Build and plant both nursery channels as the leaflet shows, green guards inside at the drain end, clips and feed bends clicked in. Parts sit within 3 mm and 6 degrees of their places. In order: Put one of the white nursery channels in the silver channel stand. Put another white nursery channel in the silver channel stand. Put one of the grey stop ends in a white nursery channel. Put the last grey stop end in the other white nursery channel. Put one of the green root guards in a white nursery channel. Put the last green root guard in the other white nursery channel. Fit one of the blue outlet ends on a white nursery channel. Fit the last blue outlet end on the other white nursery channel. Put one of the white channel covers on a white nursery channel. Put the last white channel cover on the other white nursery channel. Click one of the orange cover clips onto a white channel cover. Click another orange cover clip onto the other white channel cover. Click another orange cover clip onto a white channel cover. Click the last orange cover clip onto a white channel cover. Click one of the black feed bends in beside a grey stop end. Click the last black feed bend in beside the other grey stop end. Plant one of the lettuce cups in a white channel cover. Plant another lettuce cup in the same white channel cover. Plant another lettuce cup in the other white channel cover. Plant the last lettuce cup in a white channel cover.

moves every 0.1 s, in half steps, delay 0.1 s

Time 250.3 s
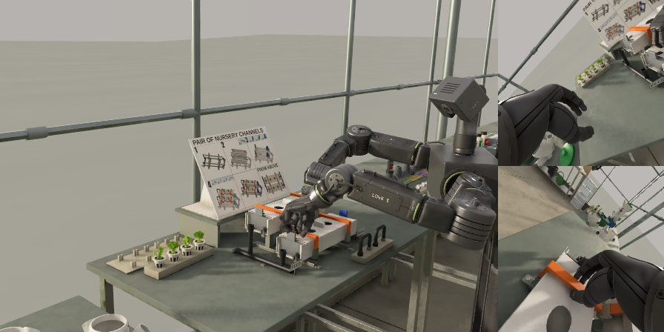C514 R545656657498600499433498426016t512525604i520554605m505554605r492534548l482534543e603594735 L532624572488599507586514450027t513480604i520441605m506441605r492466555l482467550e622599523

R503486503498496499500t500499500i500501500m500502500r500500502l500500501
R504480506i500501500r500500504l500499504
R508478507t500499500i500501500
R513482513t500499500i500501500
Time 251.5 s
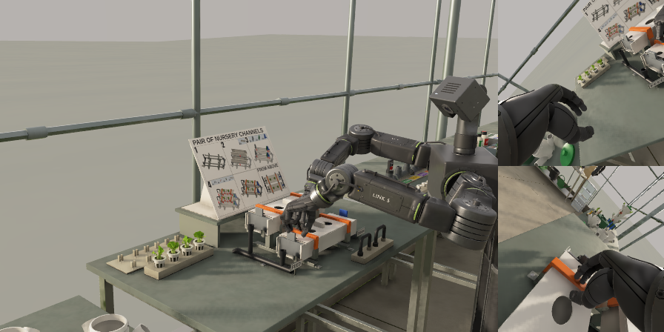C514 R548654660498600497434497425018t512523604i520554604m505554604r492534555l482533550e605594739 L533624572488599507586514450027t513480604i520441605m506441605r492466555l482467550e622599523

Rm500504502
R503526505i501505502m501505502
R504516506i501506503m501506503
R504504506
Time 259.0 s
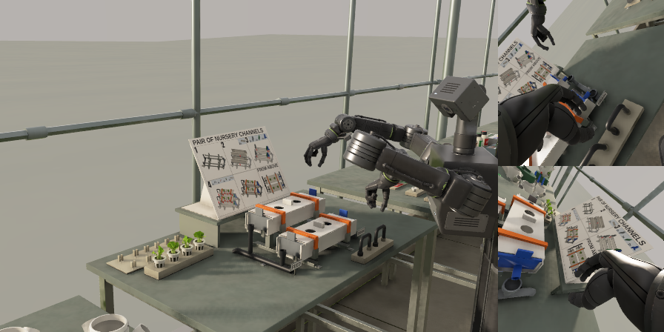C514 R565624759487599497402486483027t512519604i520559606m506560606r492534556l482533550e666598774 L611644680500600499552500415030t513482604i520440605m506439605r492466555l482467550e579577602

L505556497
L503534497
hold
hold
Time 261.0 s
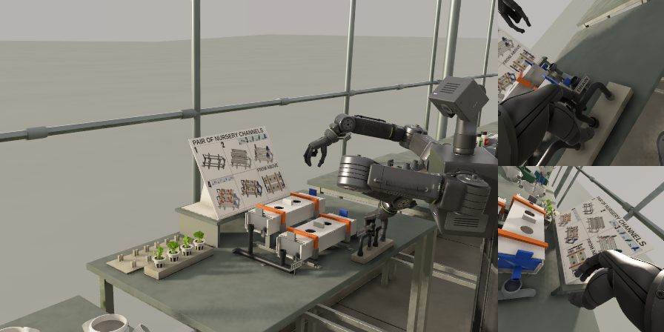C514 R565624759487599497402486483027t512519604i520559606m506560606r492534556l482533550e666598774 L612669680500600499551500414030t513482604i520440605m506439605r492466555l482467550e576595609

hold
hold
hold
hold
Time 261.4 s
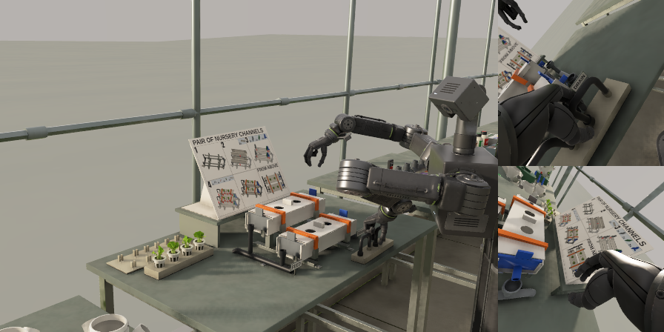C514 R565624759487599497402486483027t512519604i520559606m506560606r492534556l482533550e666598774 L612672680500600500551500414030t513482604i520440605m506439605r492466555l482467550e575598609

Lt500495500i500504500m500505500
Lt500490500i500510500m500511500
Lt500489500i500510500m500511500
Lt500499500i499500500m500501500
Lt500493498i499502499m499503498r499500499l500500499
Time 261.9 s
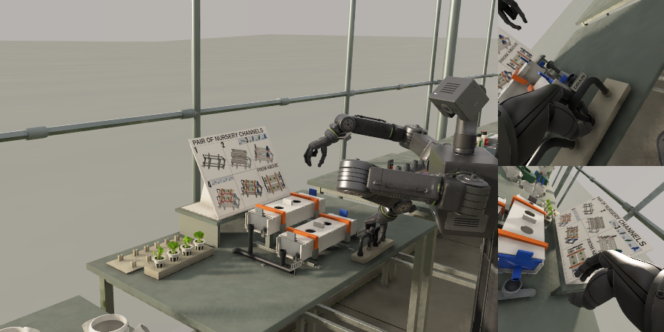C514 R565624759487599497402486483027t512519604i520559606m506560606r492534556l482533550e666598774 L612672680500600500551500414011t513473604i520449605m506450605r492466555l482467550e575598609

Lt500498500i500504500m500501500r499500500l500500501
Li501503501m500499501l500500501
Lt500503501i501499501m500498501
Lt500497499i500500499m500501499r500500499l500500499
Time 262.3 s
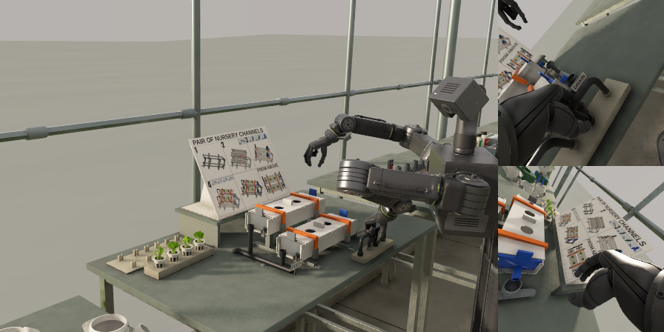C514 R565624759487599497402486483027t512519604i520559606m506560606r492534556l482533550e666598774 L612672680500600500551500414009t513471604i520450606m505449605r491466555l482467550e575598609

Lt500493498i499504498m500505498r500500497l500500498
Lt501491497m500506498l501500498
Lt501492498i499504499l501500498
Lt501490497i499505499m500504499r500500498l501500498
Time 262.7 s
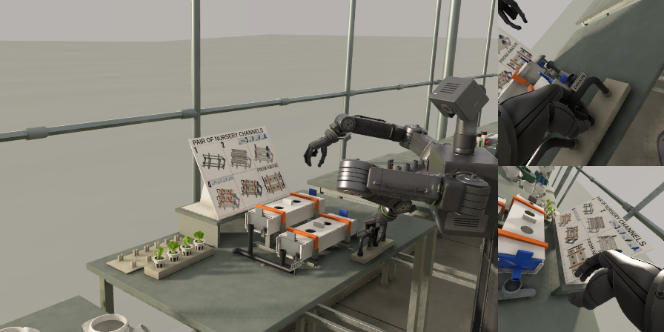C514 R565624759487599497402486483027t512519604i520559606m506560606r492534556l482533550e666598774 L612672680500600500551500414005t513469603i520450605m505452604r491466553l482467548e575598609

Lr500500498
Li499506498m499505498r500500498l500500498
Lt501490497i499507498m499506498r500500498l500500498
L501496498r500500498
L501482498t501488496r500499498l500499498
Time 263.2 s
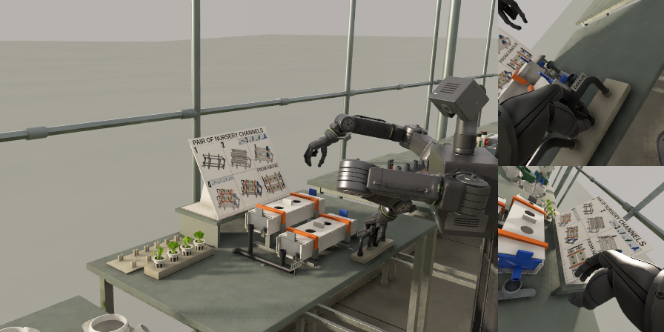C514 R565624759487599497402486483027t512519604i520559606m506560606r492534556l482533550e666598774 L612672680500600500551500414004t513469604i520451605m505453605r492467550l482467545e575598609

L499462497m500506498r500499498
L488436492
L472416482e507426449
L440408465t501490497m500505498r500499499l500499499
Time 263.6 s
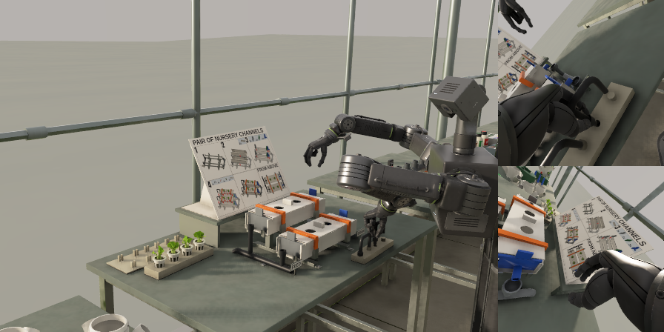C514 R565624759487599497402486483027t512519604i520559606m506560606r492534556l482533550e666598774 L611665679500600500551500414004t513468604i520451605m505453605r492466548l482466544e576594608

L407408450499502502500t500491497i499506498m500504498
L382420437r500499499
L368432430501502503500t500492497i499505498m500503498r500499499e532452357
L362446426501502503500t500493498
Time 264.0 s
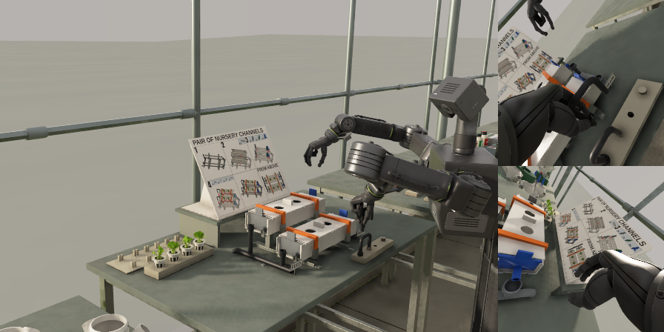C514 R565624759487599497402486483027t512519604i520559606m506560606r492534556l482533550e666598774 L595650671499600499550500413004t513469604i520451605m505453605r492465547l482465543e578581589

L359454425501502504500t500494498i499504499
R503500499 L359458425t501492497
L357462424499502504500t501490496i499505498m500504498
L355466423t501491497
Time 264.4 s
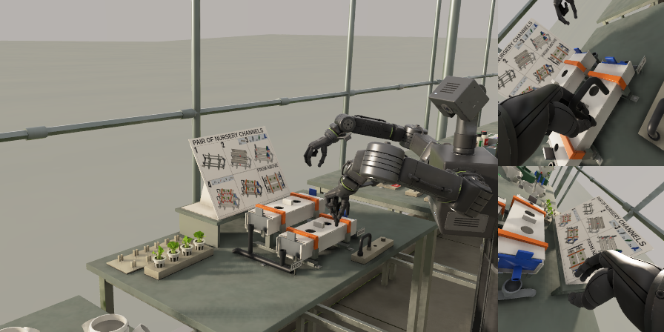C514 R565624759487599497402486483027t512519604i520559606m506560606r492534556l482533550e666598774 L571643659498600500549501413004t513469604i520451605m505453605r492464547l482465543e584577568

L355472423499502504500t501491497i499506498
L357484424t501488496i499507498m500506498e506528468
L363500426498502506500t501486495m500506497e498534482
L381524434t501487495i498507497e489540494
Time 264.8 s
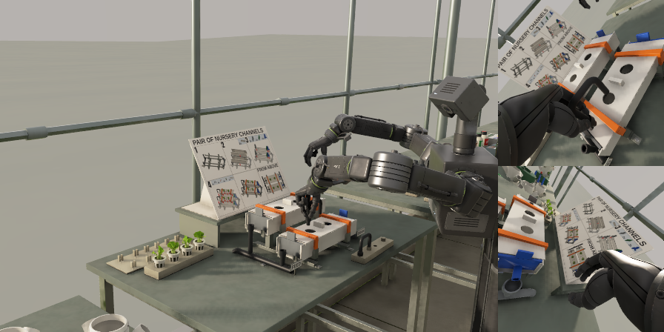C514 R565624759487599497402486483027t512519604i520559606m506560606r492534556l482533550e666598774 L543639645497600500548501412004t513468604i520451605m505453605r492464547l482465543e587582558

L404546446t501489496m500506497e485546501
L436562464t501490497i499506498m500505498e483546507
L465566480e487536508
L486554491
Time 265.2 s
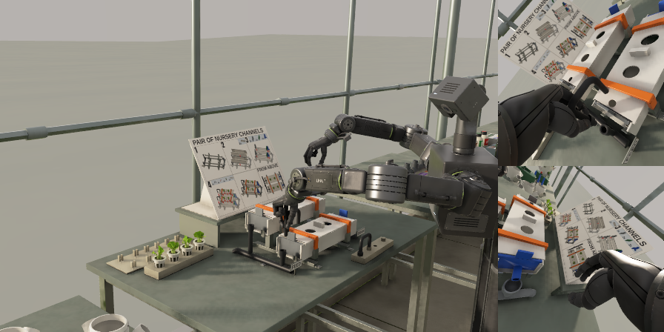C514 R565624759487599497402486483027t512519604i520559606m506560606r492534556l482533550e666598774 L530646638496600499548501412004t513468604i520451605m505453605r492464547l482465543e585587558

L497538497
L503520499t500492497i498505498m500504498
Lt500494498i499504499
Lt500495499m500503499r500500501
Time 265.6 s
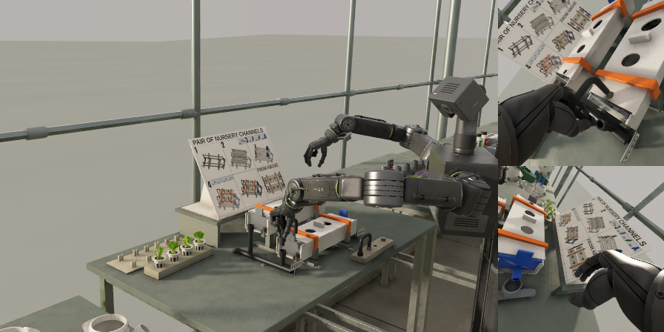C514 R565624759487599497402486483027t512519604i520559606m506560606r492534556l482533550e666598774 L528652638495600499548501412004t513469604i520451605m505452605r492464547l482465543e584591559

Ll500500501
Lt500497499i499502499m500502499r500500502
Ll501501502
L501500498502498501500t500497499m500501499r500501502l501501502
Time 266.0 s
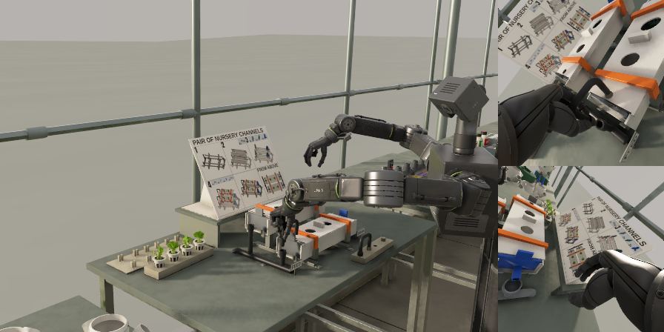C514 R565624759487599497402486483027t512519604i520559606m506560606r492534556l482533550e666598774 L529653638495600499548501412006t513470605i520451605m506452605r492464548l481465544e584591559

L501502498506494500500t500497499r500501502l501501502
L503506499506492500500t501496499
L503508499t501494498m499503499
L503510499t501493498i499503499r500500499
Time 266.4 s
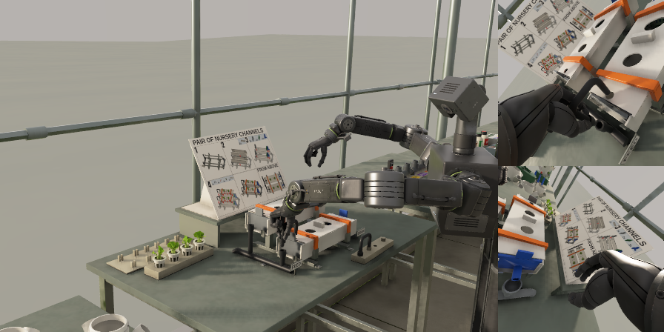C514 R565624759487599497402486483027t512519604i520559606m506560606r492534556l482533550e666598774 L529653638495600501551503414006t513470604i520451605m506452605r492465550l482466546e584591558

L501514498l500499499
L501514498t500493498i499504499m500503499r500499498
L503514499l500499498
L503512499
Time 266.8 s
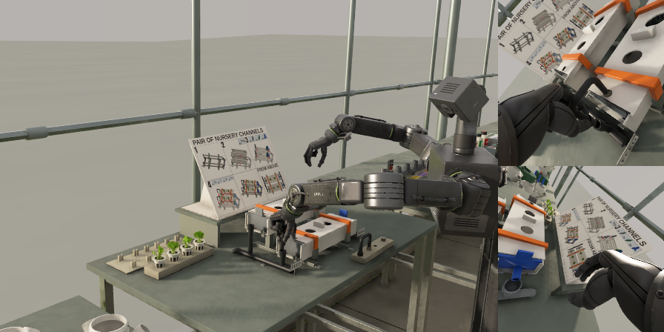C514 R565624759487599497402486483027t512519604i520559606m506560606r492534556l482533550e666598774 L528656638495600501551504414005t513469604i520450605m505453605r492465549l482466545e584592559

L504510499r499500499
L503508499
Lt500495498
Lm500502499
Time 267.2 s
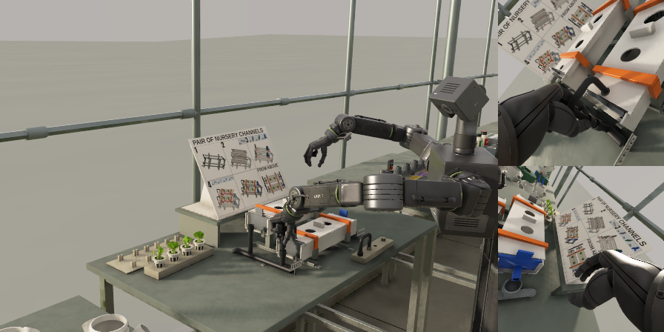C514 R565624759487599497402486483027t512519604i520559606m506560606r492534556l482533550e666598774 L529658638495600501551504414005t513469604i520450605m505453605r491465548l482465544e583593559

hold
Lt501492498m500503499
Lt501489497i499506498m500504498
Lt501489496i499507497m500505497
L503504499503504505500m500505498r500499499
